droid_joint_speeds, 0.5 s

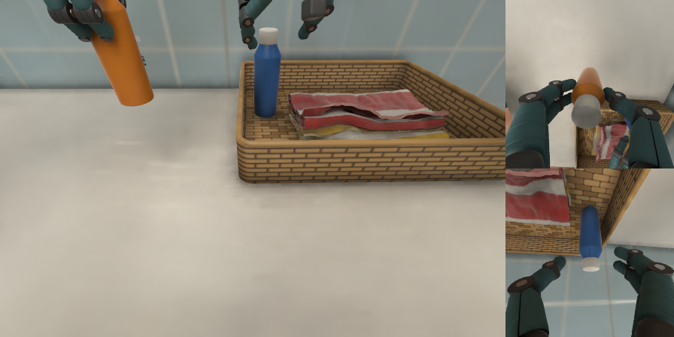R joints 77 38 -61 97 43 -77 -28, 595 -41 179, 64 11 -76, -20 98 -2, 71, tips 0 -45 146, 12 43 147, -12 44 147. L joints 85 53 -59 96 -89 100 62, 472 160 213, -1 1 -100, 100 2 -1, 37, tips 0 27 145, 12 -27 146, -12 -29 146. Torso joints 485. Base. Head 0 42. Camera 192 0 248, 74 0 -67, 0 -100 0

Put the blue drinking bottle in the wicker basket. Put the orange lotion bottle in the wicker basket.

[0.02, 0.04, 0.03, 0.10, 0.03, -0.07, 0.03, 0.43, 0.000, 0.000, 0.000, 0.000, 0.000, 0.000, 0.000, 0.000, 0.000, 0.00, 0.00, 0.00, 0.00, 0.00, 0.00, 0.00, 0.82, 0.000, 0.000, 0.000, 0.000, 0.000, 0.000, 0.000, 0.000, 0.000, 0.000, 0.000, 0.000, 0.000, 0.00, 0.00]
